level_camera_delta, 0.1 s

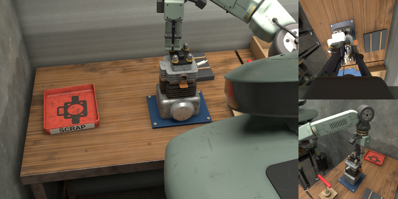R 59 598 929, 0 100 0, 8 0 100, 21. Base. Camera 846, -1 66 75, 100 2 0

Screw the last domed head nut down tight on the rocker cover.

R499500501500464500508 B500500500
